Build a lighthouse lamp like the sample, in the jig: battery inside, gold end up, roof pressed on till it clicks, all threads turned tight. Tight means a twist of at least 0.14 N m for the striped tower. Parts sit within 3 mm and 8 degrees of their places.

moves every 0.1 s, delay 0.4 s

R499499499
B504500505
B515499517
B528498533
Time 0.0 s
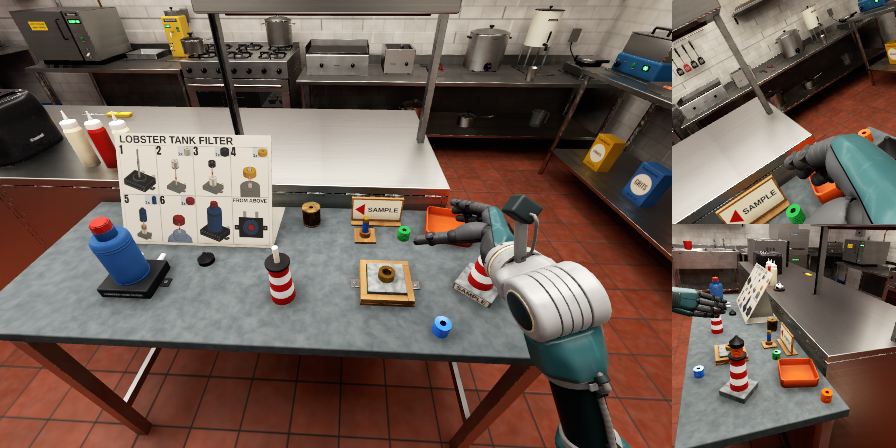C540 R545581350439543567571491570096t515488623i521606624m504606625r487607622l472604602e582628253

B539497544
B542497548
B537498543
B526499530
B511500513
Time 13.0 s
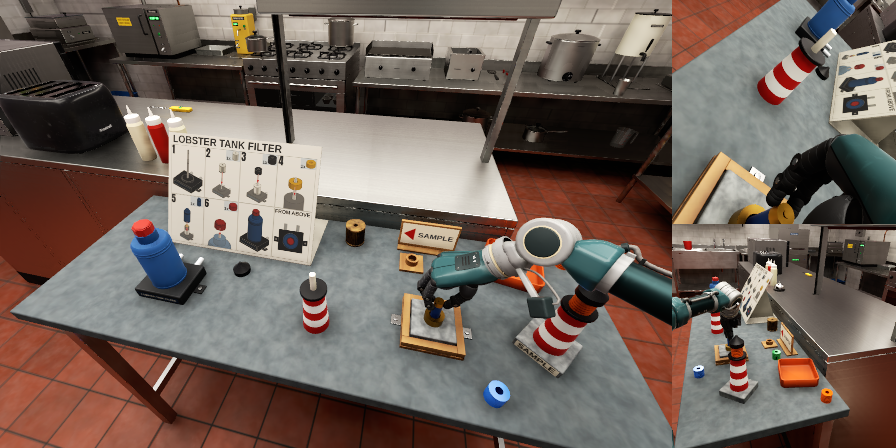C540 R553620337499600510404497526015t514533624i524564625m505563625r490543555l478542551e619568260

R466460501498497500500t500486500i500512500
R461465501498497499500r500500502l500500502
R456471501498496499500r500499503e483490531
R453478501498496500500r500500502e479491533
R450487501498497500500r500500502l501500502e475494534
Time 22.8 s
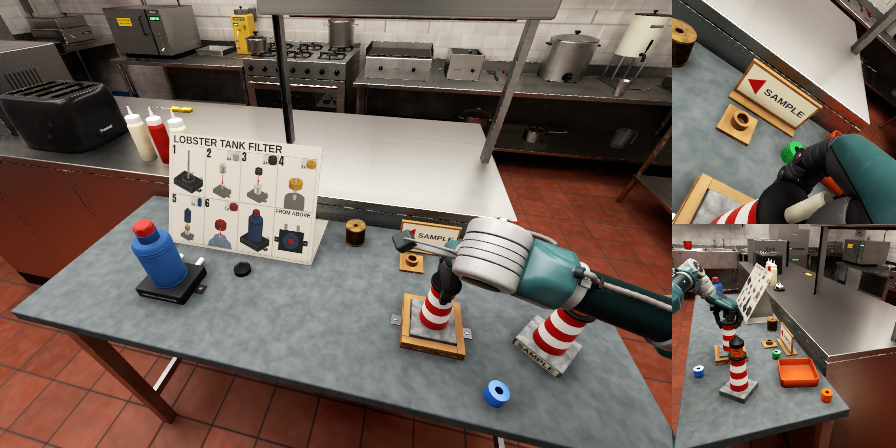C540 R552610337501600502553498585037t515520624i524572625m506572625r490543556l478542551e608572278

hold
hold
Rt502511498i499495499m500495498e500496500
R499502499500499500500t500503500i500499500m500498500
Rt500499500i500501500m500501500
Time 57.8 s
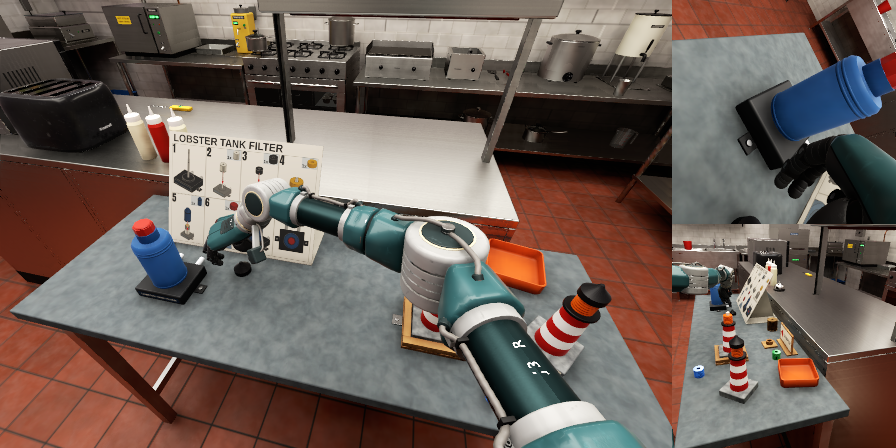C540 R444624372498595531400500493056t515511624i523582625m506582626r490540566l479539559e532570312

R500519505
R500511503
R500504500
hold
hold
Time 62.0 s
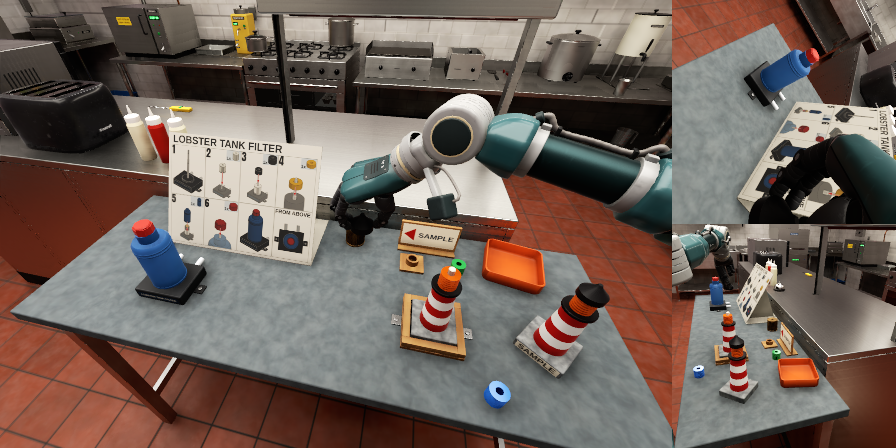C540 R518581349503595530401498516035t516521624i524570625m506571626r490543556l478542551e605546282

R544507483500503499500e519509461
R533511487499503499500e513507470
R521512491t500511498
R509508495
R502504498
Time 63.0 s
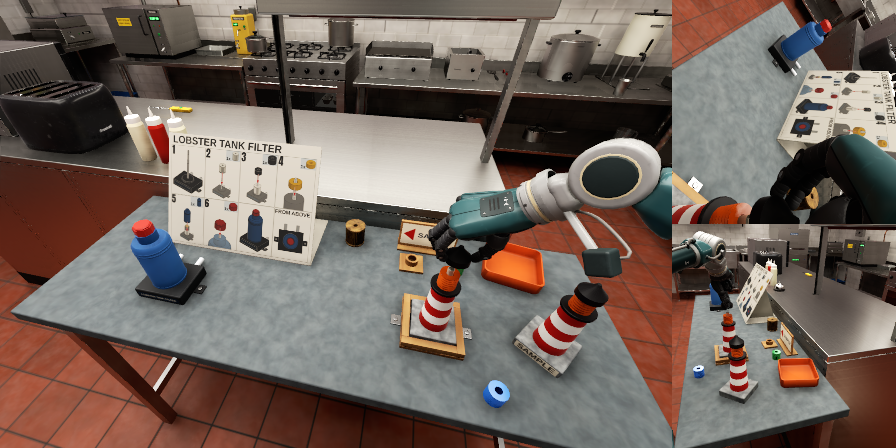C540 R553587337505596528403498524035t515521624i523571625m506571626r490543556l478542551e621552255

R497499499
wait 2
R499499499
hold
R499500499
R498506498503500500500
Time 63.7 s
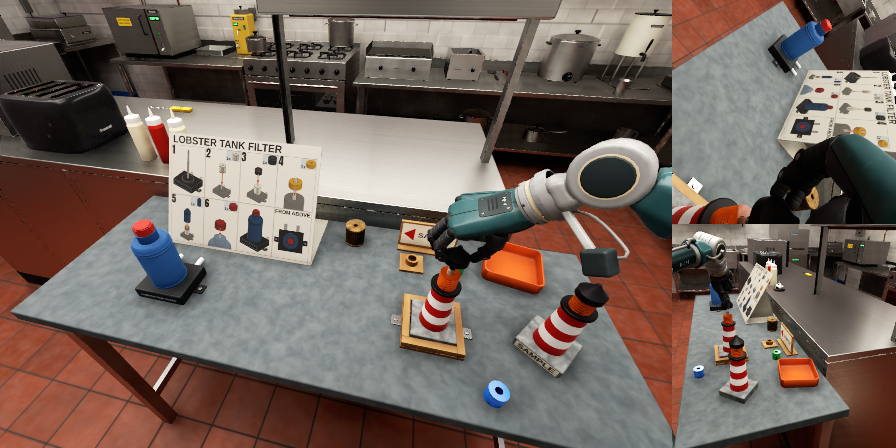C540 R552587337506596528403499524035t515521624i523571625m506571626r490543556l478542551e621552256

R497512498505500499500
R498513498504500499500
R498511498
R498510499501500500500
R498510499
R499507499
R499503498
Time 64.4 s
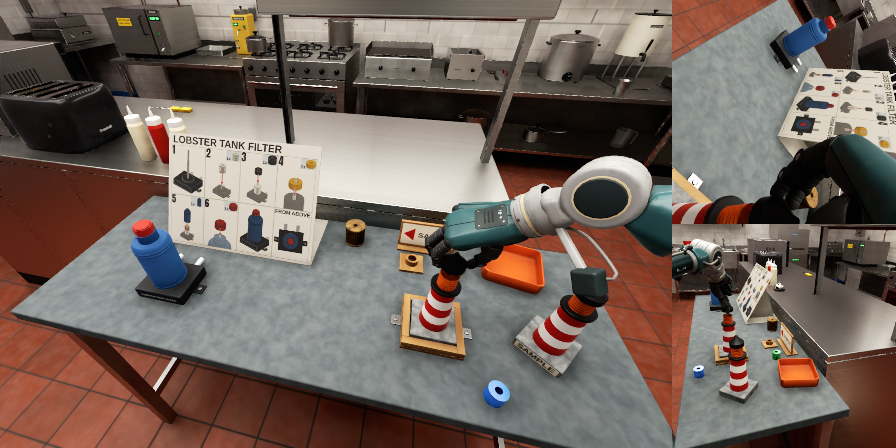C540 R552592337506594533403498524035t515521624i523571625m506571626r490543556l478542551e621554254

hold
R499501499
hold
hold
Rt502522494i499491498m500488496r500500501l501500501
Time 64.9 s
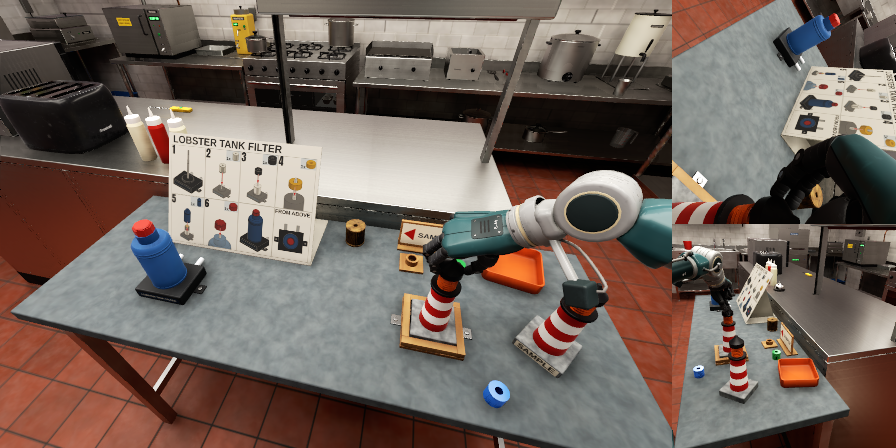C540 R552595337506594534403498524035t515521624i523570625m506571626r490543556l478542551e622555253

R499502499t504537487i498484496m499481492r500500502
R499505499t505546479i498479493m499476489r500500501
R498508499t505545480i498479493m499476489
R498512499i498478493m500475489r499500499
R498515499l500500499
R499516499m500476490
R499516499
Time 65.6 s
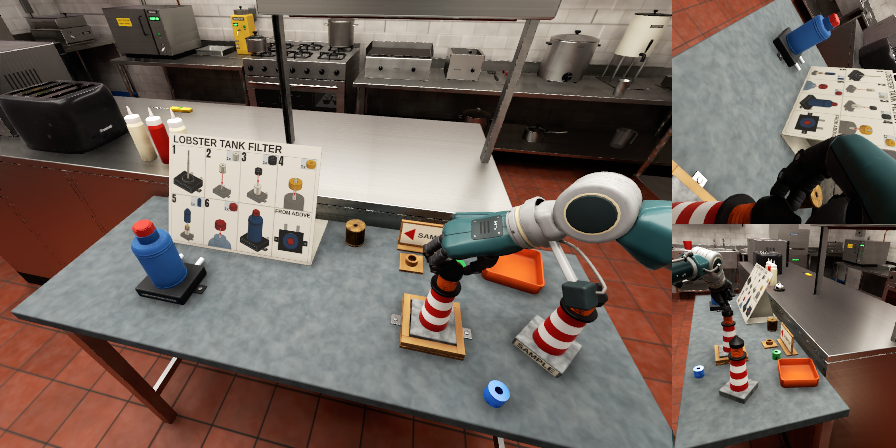C540 R552596337506594534403498524032t514523624i523569625m505570625r490543557l479542552e622555254

R499513499
R499509499
R499505499
R499500499
R499498499
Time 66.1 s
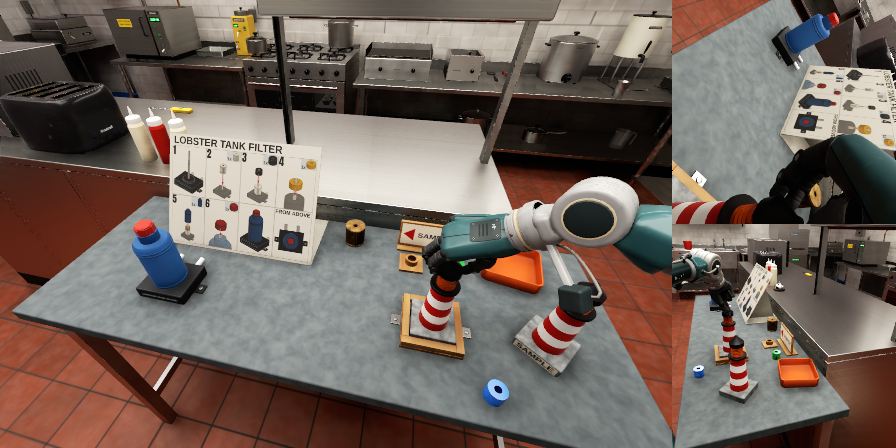C540 R552597338506593535403497524032t512522624i524568624m507570625r490543556l478542551e622555254

R499496499
R499495499
Rt505541483i497481494m498479491r500501499
R498495498t505545481i497480493m498477491
Rt505544481
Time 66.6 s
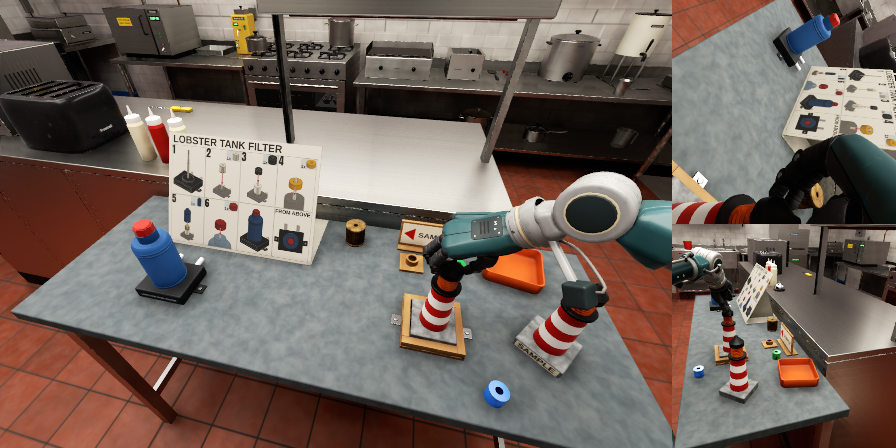C540 R552596337506594533403498524033t513521624i524568625m507570625r490543556l478542551e622555253

hold
Rt504542483m499478491
R499498499t503533489i497485496m499483494
R499499499500501499500t501512498i499495499m500494499
R499501499t500499500i500501500m500501500
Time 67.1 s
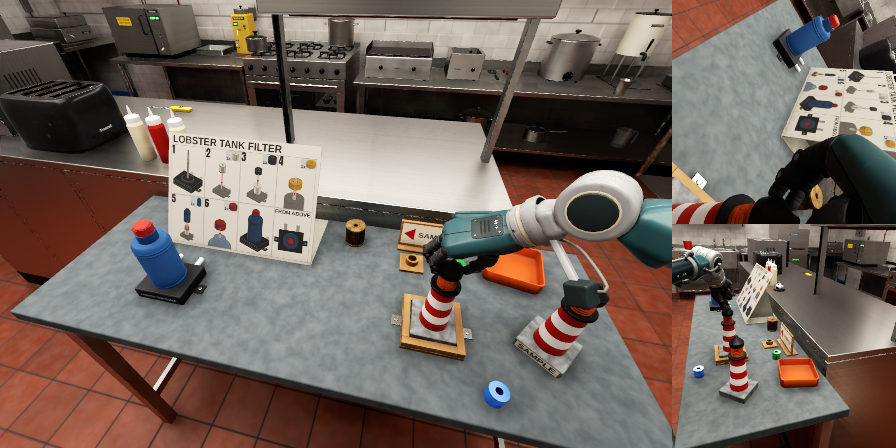C540 R552595336506594534403498523032t514522624i525568625m506570625r490543556l478542551e622555253

R499501498500502499500t500499500
Rt500499500i500502500m500502500
R499500499500502500500t500499500i500502500m500502500
R499499499t501495500i500506500m500505500r500499501l500499501
R499492499t501491499i500511500m500510499r500499502
R499484498t501488499i500515500m500514499r500498506l500499504
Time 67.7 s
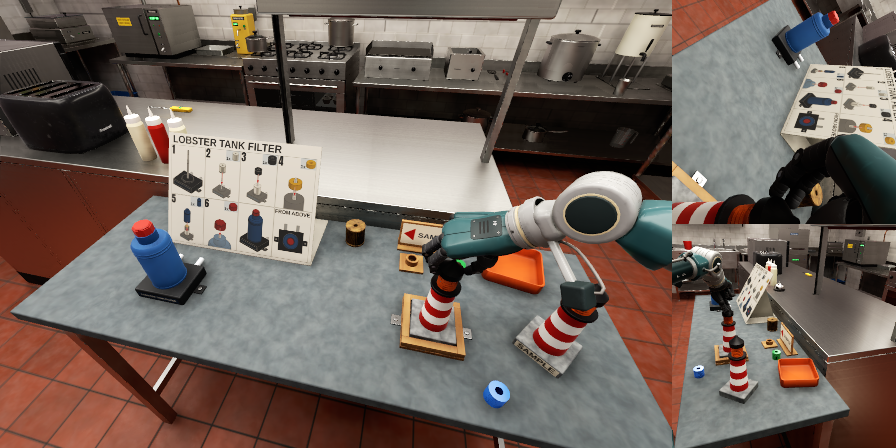C540 R552595337507594534403498525038t514519624i525571625m506572626r490543556l478542551e622555253

R498476494t501490500i499513500m500512500r500499504l501499504
R497471490i499507500r500499507l501499506
R496467486500500499500m500502500
R495467484r500499503l500499504e501491495
R496472486r500500502e501492495
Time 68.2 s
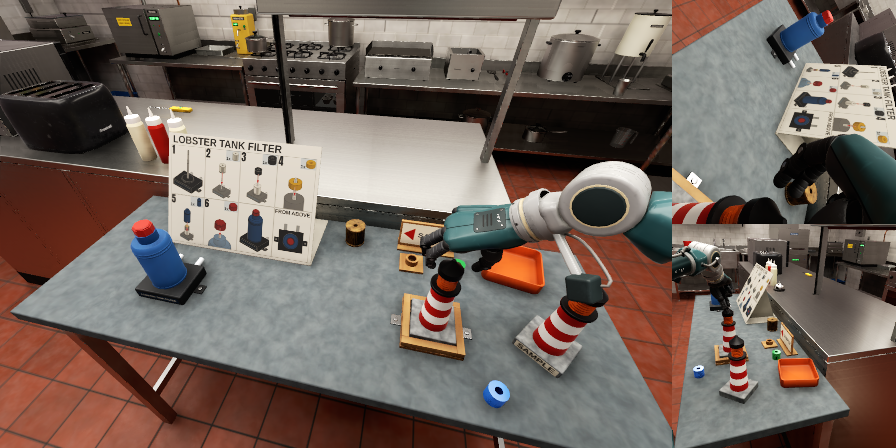C540 R552589336507594534404498527065t515507624i524587625m506587625r490541560l478540554e622554253

R497480489r500500501e501494495
R498490494e500497498
R498495497
hold
hold
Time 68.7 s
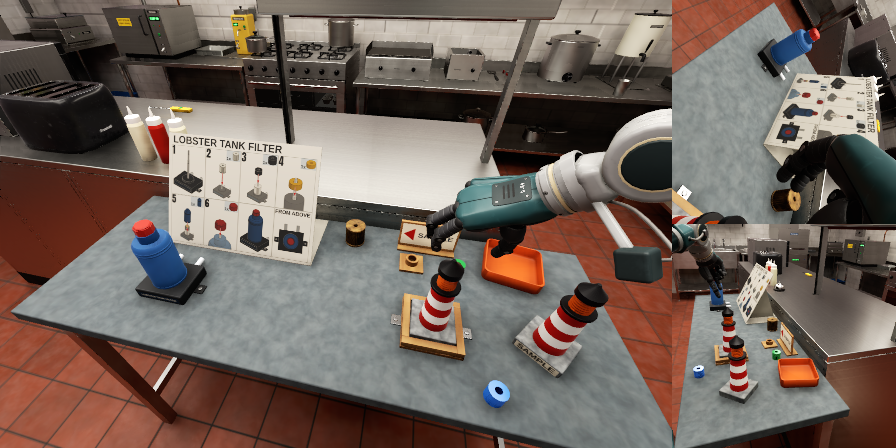C540 R550574329507594534404498527070t515504624i524589625m506589625r490540566l478539560e622550251

hold
hold
hold
hold
hold
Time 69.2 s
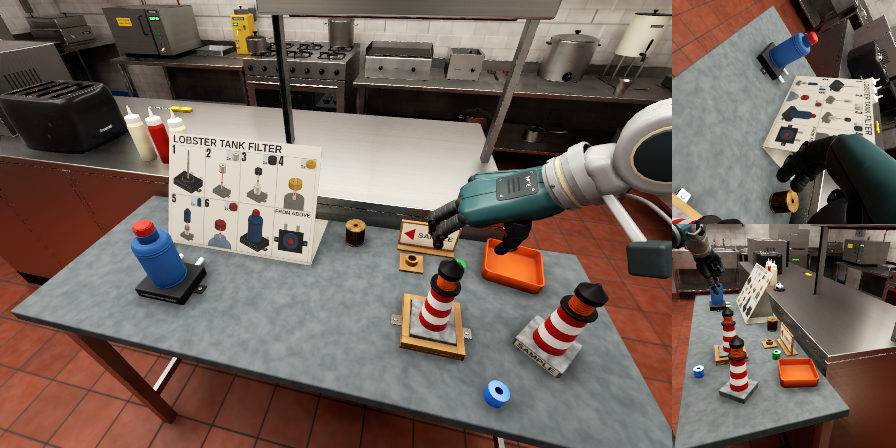C540 R550573329507594534404498527070t515504624i524589625m506589625r490540566l478539560e622550251

hold
hold
hold
hold
hold
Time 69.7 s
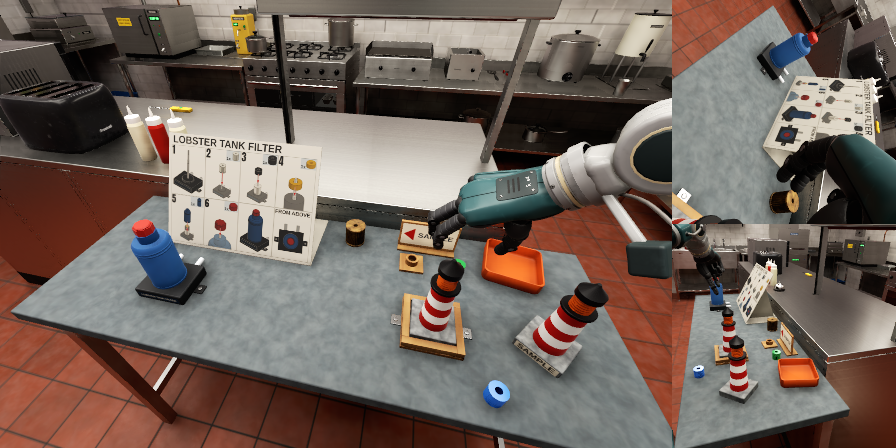C540 R550573329507594533404498527070t515504624i524589625m506589625r490540566l478539560e622550251

done
